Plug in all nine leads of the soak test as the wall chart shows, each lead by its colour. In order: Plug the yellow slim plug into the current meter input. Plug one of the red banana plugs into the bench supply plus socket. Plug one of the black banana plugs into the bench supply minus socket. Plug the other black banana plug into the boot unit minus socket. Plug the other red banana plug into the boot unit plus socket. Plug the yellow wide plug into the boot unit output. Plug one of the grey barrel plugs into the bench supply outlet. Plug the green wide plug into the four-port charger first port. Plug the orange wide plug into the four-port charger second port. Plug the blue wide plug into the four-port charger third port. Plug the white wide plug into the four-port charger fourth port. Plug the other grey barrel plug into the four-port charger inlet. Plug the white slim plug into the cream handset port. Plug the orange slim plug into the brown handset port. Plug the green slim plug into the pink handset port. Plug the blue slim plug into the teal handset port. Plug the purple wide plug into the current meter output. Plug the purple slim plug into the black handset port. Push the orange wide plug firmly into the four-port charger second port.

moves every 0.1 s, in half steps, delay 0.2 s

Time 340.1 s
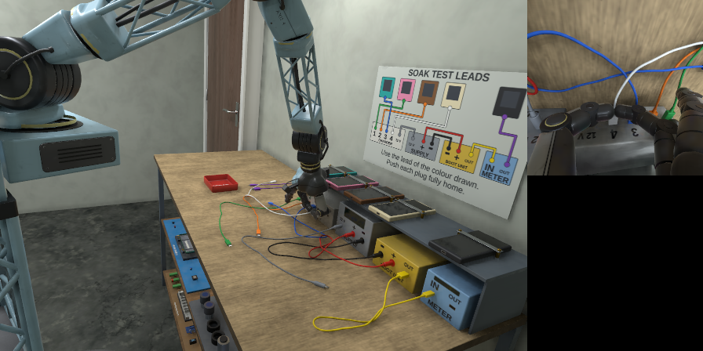C519 R549616501517595525454485588000t500487657i530605671m500508660r470605671e496457429

Rt500507496i500494503m500487493r500494503
R514498505
R516500505i500496502r500495502
hold
hold
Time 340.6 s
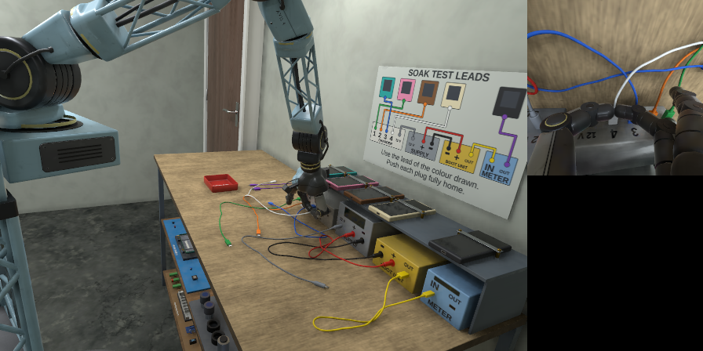C519 R549616501517595526454484587000t500487657i530597675m500508660r470599674e496458428

R512500505i500498501
R508498503t500504498i500505497m500492495r500501500
R506500500t500497499i500517490m500503498r500512494
R502500498t500491501i500522487m500510500r500523486
Rt500490502i500521486m500511501r500517489
